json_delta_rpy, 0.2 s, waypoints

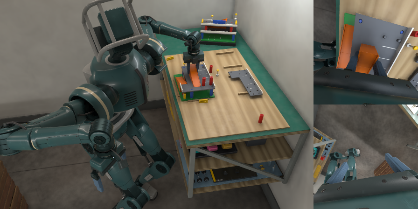R 287 -385 257, 0 0 -100, 0 -100 0, 110. L 144 486 101, 0 0 -100, 76 65 0, 39. Base. Camera 756 -775 1071, -43 62 -66, 84 54 -4

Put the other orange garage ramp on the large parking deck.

{"right": {"position": {"x": 0.1, "y": 0.2, "z": 0.0}}, "left": {"position": {"x": -0.1, "y": 0.0, "z": -1.2}, "grip": 0.27}, "base": {"forward": -0.1, "left": 0.1, "turn_left": 0.0}}
